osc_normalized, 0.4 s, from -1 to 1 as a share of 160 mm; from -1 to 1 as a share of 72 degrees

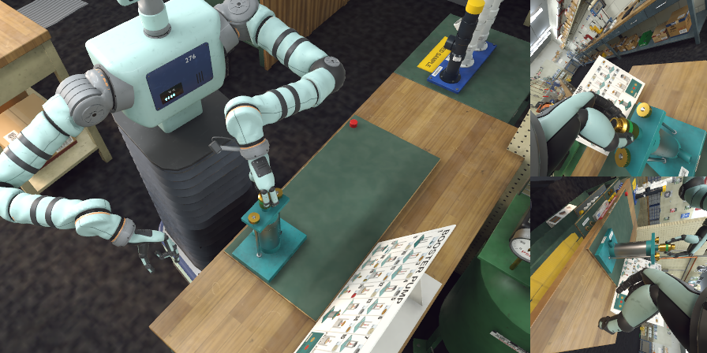R 397 -308 163, 55 -15 -82, 27 96 1, 32, tips 13 8 105, 13 70 106, 5 37 62. L 469 -48 266, 0 1 -100, -98 21 0, 22, tips 13 -21 104, 18 -56 105, 3 -55 105. Base. Camera 949 -385 1144, -48 35 -80, 64 76 -5

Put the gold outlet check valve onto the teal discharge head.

[0.000, 0.000, 0.000, 0.000, 0.000, 0.000, 0.20, 0.000, 0.000, 0.000, 0.000, 0.000, 0.000, 0.000, 0.000, 0.000, 0.003, -0.001, -0.006, 0.000, 0.000, 0.000, 0.31, 0.000, 0.123, 0.027, 0.006, -0.087, 0.025, -0.004, -0.052, 0.011, 0.000, 0.000, 0.000]
